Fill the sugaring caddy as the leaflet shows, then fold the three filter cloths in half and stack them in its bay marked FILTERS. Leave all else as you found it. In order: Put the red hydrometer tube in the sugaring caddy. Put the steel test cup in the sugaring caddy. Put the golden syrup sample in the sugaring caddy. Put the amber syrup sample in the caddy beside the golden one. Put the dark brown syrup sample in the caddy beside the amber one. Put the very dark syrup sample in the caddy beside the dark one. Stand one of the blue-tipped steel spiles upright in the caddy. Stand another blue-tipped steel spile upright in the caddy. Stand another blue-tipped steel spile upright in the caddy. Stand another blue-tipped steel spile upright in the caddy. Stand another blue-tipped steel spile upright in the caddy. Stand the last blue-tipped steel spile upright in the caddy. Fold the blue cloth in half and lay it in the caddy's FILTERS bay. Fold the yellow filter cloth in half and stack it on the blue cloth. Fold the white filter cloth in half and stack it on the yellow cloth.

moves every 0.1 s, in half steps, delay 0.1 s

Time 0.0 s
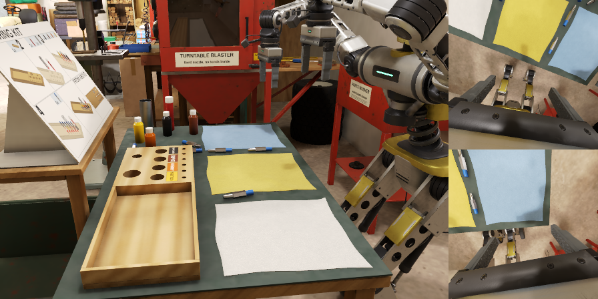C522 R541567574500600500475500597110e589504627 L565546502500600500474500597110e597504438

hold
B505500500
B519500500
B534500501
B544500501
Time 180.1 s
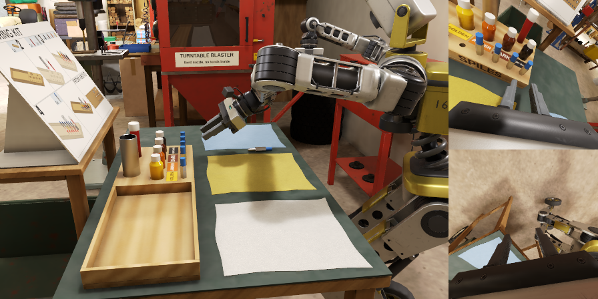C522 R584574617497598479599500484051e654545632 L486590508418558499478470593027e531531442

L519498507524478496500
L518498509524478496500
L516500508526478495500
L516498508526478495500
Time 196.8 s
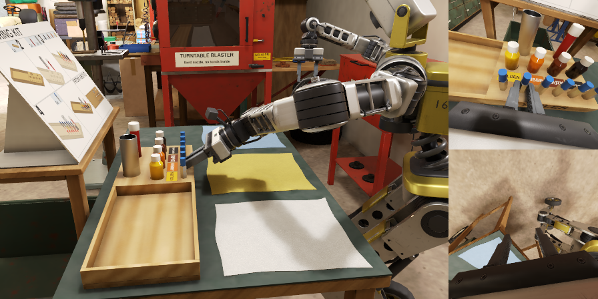C522 R585574617497598479599500484051e654545632 L476597468415553498497500600016e547541406

hold
hold
L504498500
L507496500
R497500501 L513492501
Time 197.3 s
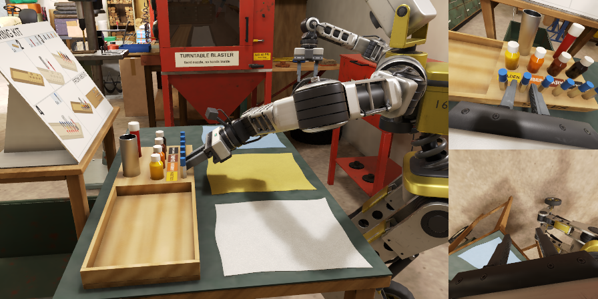C522 R584574617497598479599500484051e654545632 L476597468415553498497500600027e547541406

R496500502 L519488500
R496500502 L528482501
R496500502 L532480501
R495500504503500499500 L536478503501498498500
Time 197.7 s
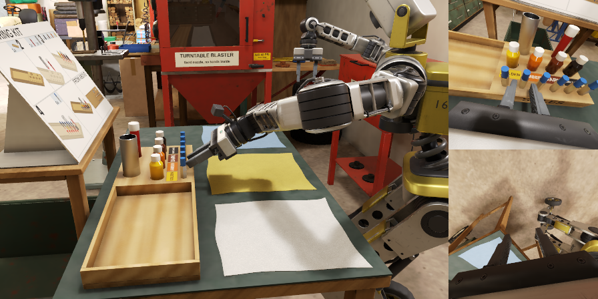C522 R584574617497598479599500484051e653545632 L479595468415553498497500600027e549541404

R493502503 L538478512502496497500
R492500505 L540482523505492496500
R491500504500498500500 L541486533507488493503
R491500504502498501500 L541488547510484487500
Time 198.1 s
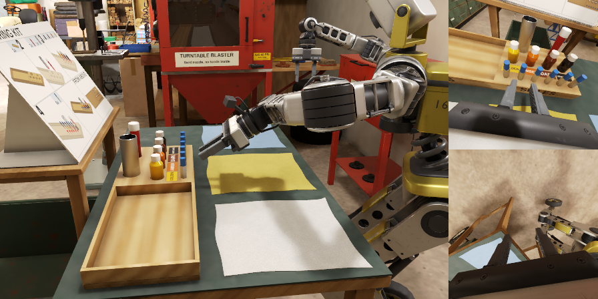C522 R583574618497598480599500484051e652545632 L489590470416555497494498600027e549540404

R490502505 L542490557514480485504
R489502507503500499500 L545492564515478483500e455470573
R489502507503498499500 L546494566516476482500
R487500506 L545492568516476482500
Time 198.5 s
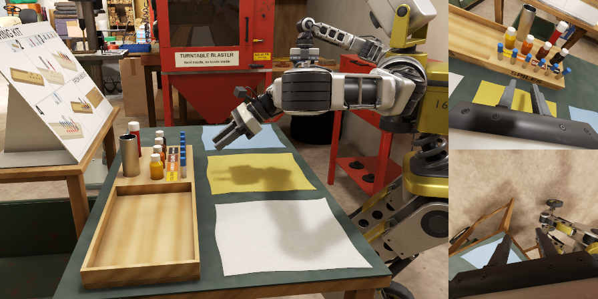C522 R581574619497598481599500485051e649545632 L497588480422562492482491598031e540535417

R487500506503498499500 L545494568516478482504
R486502508 L544492570516478482500
R483502508503500499500 L545492571516476482500
R483502508503498499500 L547492569516476482500
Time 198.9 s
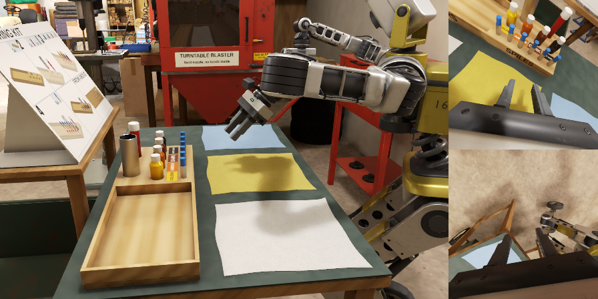C522 R577574621498599483599500487051e646545632 L508586497435574487462482591035e533532433

R483500508504498500500 L547492569516478482503
R483500508 L547492569516478482500
R483502508503498499500 L545492571516476482500e497488569
R483502508503498499500 L545492571518476483500e502484565
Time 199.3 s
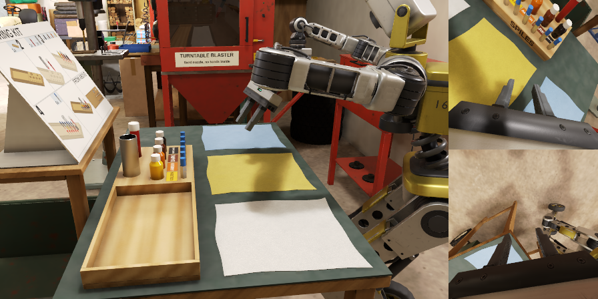C522 R574574623498599486599500487051e642545632 L518584512448584486444478580038e530532449

R483502508 L545492571517478485503
R486502508503498499500 L545492571515478483500
R486502508504498500500 L547492572516476482500
R486500508 L547490572518476483500
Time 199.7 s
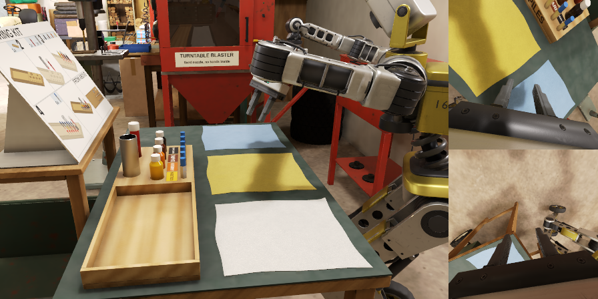C522 R571575624499599487599500489051e639545631 L526583525459591488430477568041e531530464

R487500506 L547490572518478483503
R490500505503498499500 L545490571516478482500
R490502505 L545490571516476482500
R490500505 L546490574518476483500
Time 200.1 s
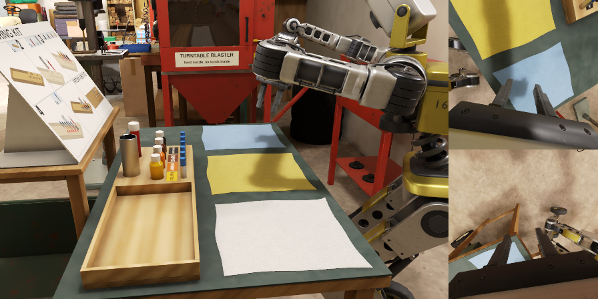C522 R568575626499599489599500490051e636544631 L538581543475597494415481549044e533531476

R491500504 L546492574518478483503
R492500505502500501500 L546490574518478483500
R493500503 L546488574518478483500
R493500503 L545488571515478483500
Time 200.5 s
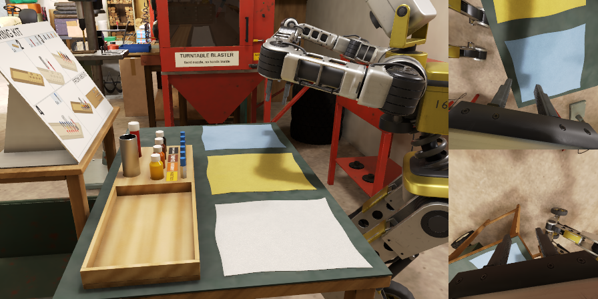C522 R566575627499600490599500490051e634544631 L548578558489599503406488531047e537533487

R495500504501498498500 L542490569515478483503
R496500502 L537492558513480487500
R497500501 L528494546512486489500
R497500501 L520494532509490494500
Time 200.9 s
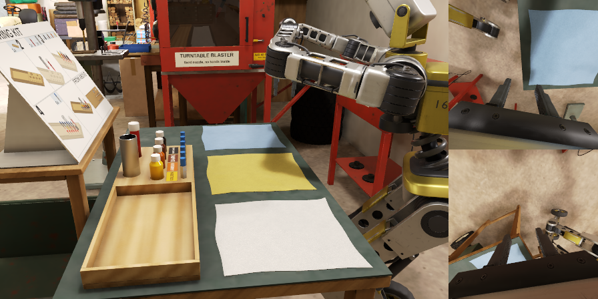C522 R564575627500600491600499491051e633544631 L556576573499599513401497515050e542534496

L512496519505494496500
L504498509
hold
hold
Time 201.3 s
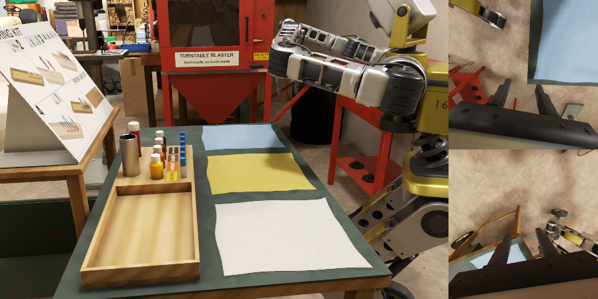C522 R564575627500600491600499491051e632544630 L559575578502599517400500509050e544534499

L500500500
hold
B500500504
B500500512
B500500521
R498500499 B500500530
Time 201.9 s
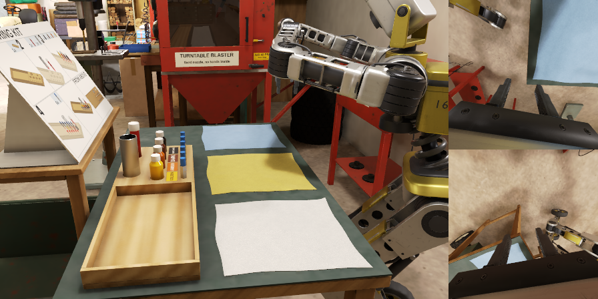C522 R562575626500600491600500492051e631544630 L558575577501599517400500508050e544534498

B500500538
R498500499 B500500545
L498500499 B500500552
R498500499 L498500499500498500500 B500500559
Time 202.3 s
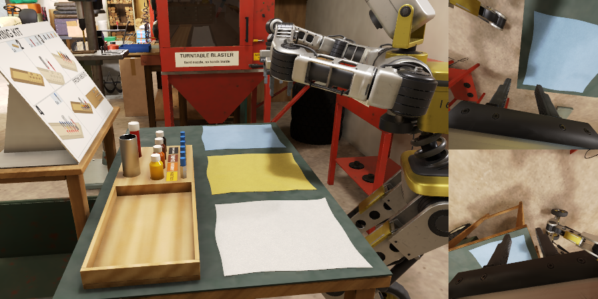C522 R549575617501600491600500503051e616544629 L551575568500599517400500497050e545534488

B500500565
B500500570
L501500498 B500500574
B500500577
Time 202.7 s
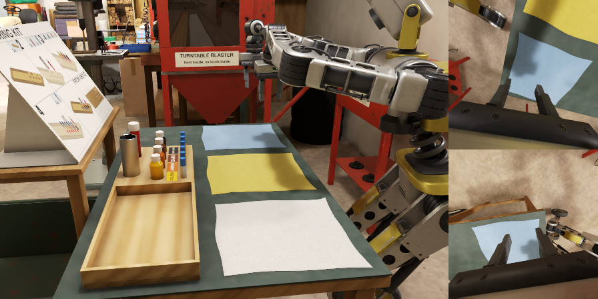C522 R528575599503600491598499522051e592544623 L539575550496599517403500478050e549534470

B500500580
B500500582
R499500497 B500500583
B500500583
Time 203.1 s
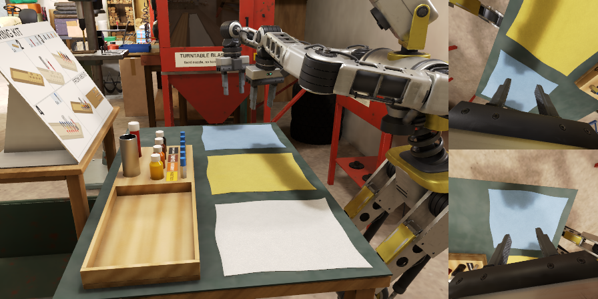C522 R508575570505600492589499545051e565544609 L531575525492599515411500455050e559534450

R500500500 B500500582
B500500580
B500500578
B500500574
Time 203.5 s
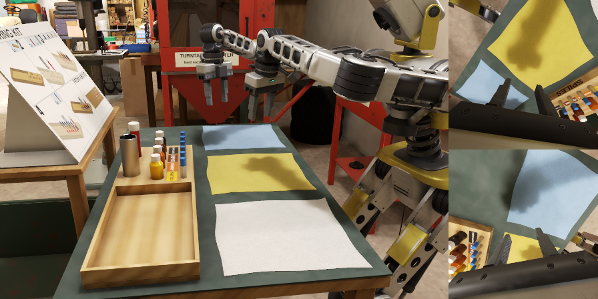C522 R497575541506600493578499563051e541544588 L528575502489599513422500437050e574534433

B500500569
R502500501499500502500 B500500563
B500500558
R499500502 B500500551
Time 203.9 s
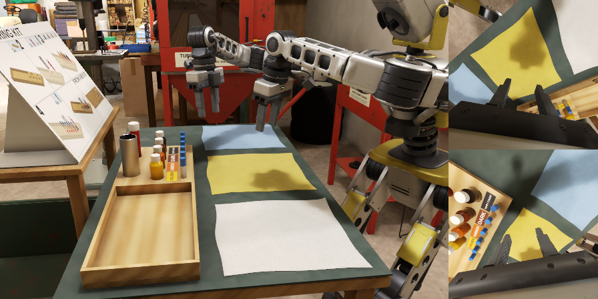C522 R491575506507600495561500580051e525544566 L531575476487599510440500420050e590534421

B500500544
L499500502 B500500536
B500500528
R501500503 B500500519
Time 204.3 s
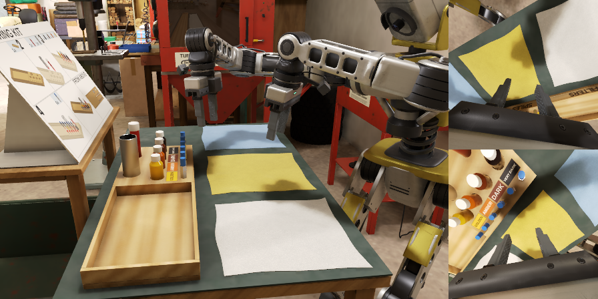C522 R492575487508600496549500587051e517544550 L536575462485599509451500413050e601534415

B500500511
L499500502500502500500 B504500504
B515500500
B531500499
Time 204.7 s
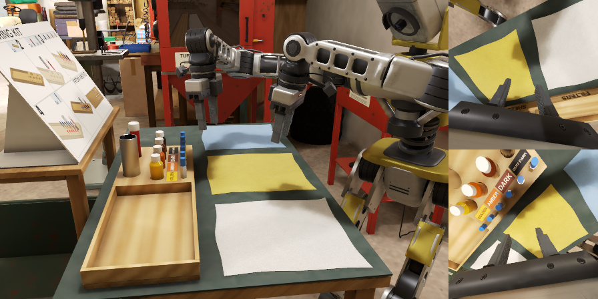C522 R493575481508600496546500589051e515544546 L537575458485599508454500411050e604534414

R497502498 B544500500
B548500501
L500500500 B544500501
B532500501
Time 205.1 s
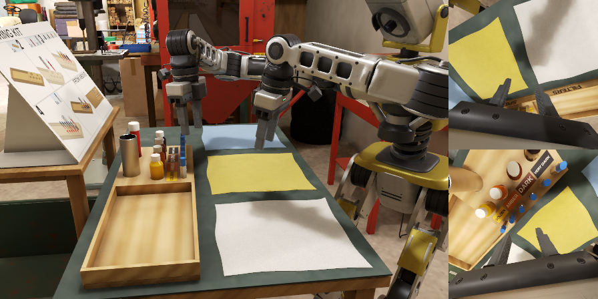C522 R483575472508600496546500589051e504544535 L527575449485599508454500411050e592534403

B515500500
B502500496
B498500487
B499500477
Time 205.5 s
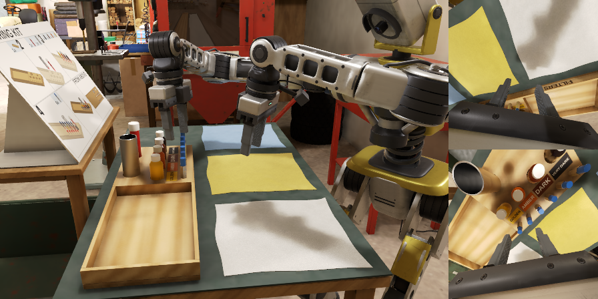C522 R474575464508600496546500589051e497544529 L519575441485599508453500412050e586534397

R497502501 B502500468
L499500502 B503500460
R501500503 B504500451
B505500443
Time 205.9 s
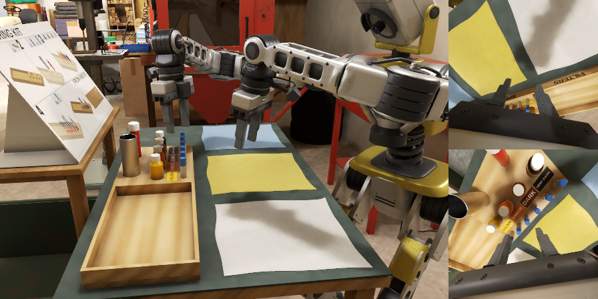C522 R473575475507600495552500585051e502544539 L516575448486599509447500415050e578534400

B505500436
B505500431
B505499426
R499500502 L499500502 B505499422
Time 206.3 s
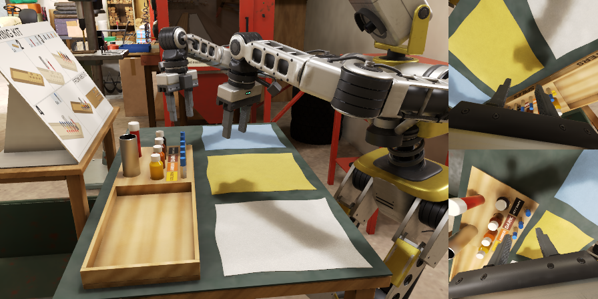C522 R473575503506600494569500573051e513544559 L509575469488599512431500428050e561534408

R499500502500502500500 B506500419
B506500418
R501500498 L501500498 B506500418
B505499420
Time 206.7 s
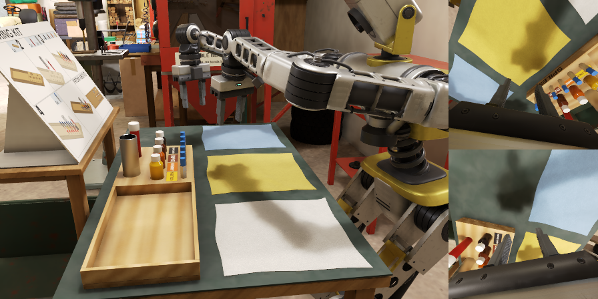C522 R480575536505600492584500554051e532544581 L506575494491599514416500446050e543534422

B505499422
B505500425
B505500429
B504500435
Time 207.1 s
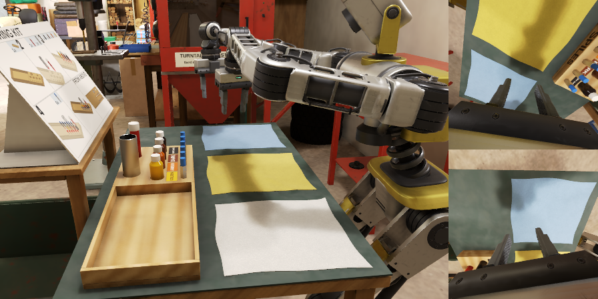C522 R494575566503600491595500532051e555544597 L510575519495599516405500467050e529534440

B504500442
B504500449
B503500457
R498500499 L498500499 B502500466
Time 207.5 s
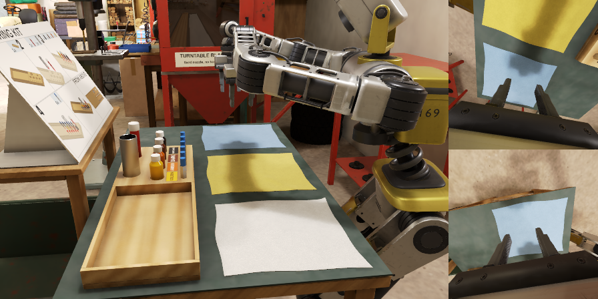C522 R509575585501600491599500515051e575544605 L517575536498599517401500485050e521534456

B502500476
B501500485
R497500498501498498500 L498500499
hold
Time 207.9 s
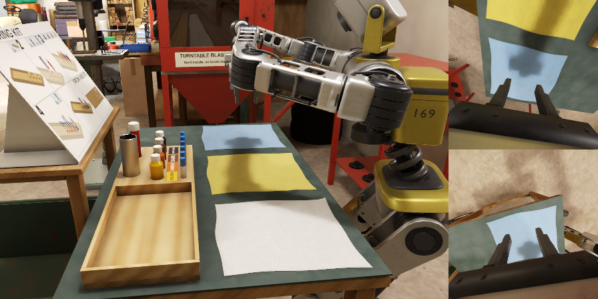C522 R517575593500600491600500507051e584544608 L520575543499599517400500493050e519534463

hold
hold
hold
hold
R500504500 L500504500
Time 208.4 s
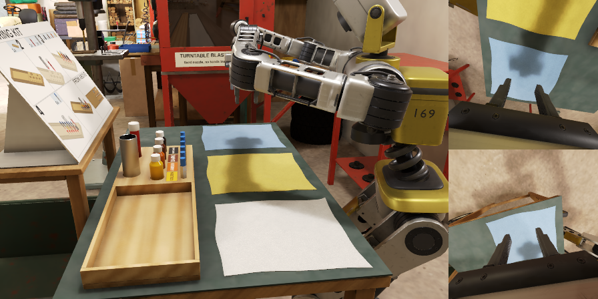C522 R517575593501600492600500508051e584544608 L521575543499599517400500493050e519534463

R498508499 L500508500
R499516497 L499516497
R498524496500498500500 L499524494500498500500
R498534496 L497534493
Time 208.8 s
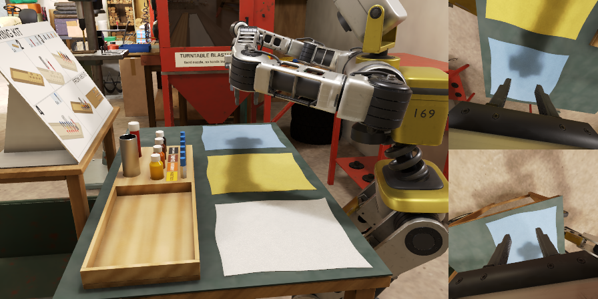C522 R517577593501600492600500508051e584545608 L521577543499599517400500493050e518535463

R497542493 L497540493500498500500
R495548492500498500500 L497546493
R494554491 L498552492500498500500
R494556491500498500500 L498556492
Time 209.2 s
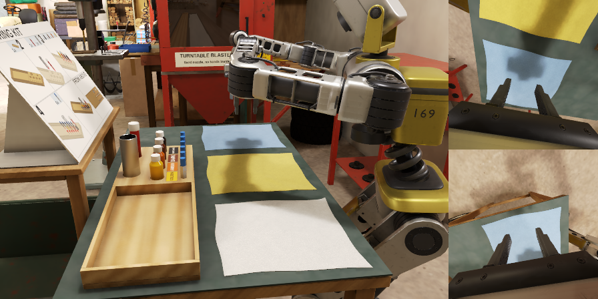C522 R516585591501600492600500509051e584548608 L520585542499599517400500491050e517540461

R496556491 L496558491500496500500
R496556491500498500500 L496556491
R495556492500496500500 L498554492500498500500
R494550491 L497550493500498500500
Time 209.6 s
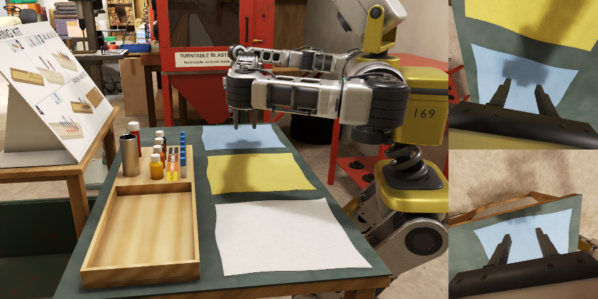C522 R515598590502600492599499510051e584552608 L519598540498599517401500489050e515546459

R494544494 L497544493
R496536495499500502500 L497536493500498500500
R498528496 L499526494
R499518497 L499518497
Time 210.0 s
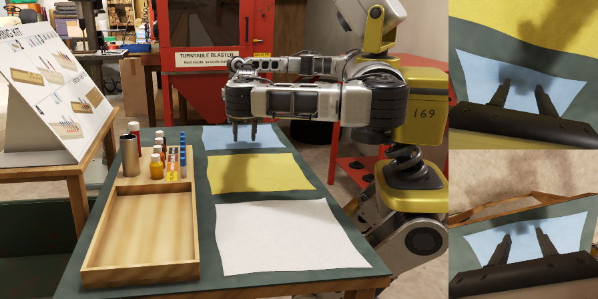C522 R514607588501600491599500512051e584555607 L519607538498599517401500488050e515551457

R499512497 L498512499
R500506500500498500500
hold
hold
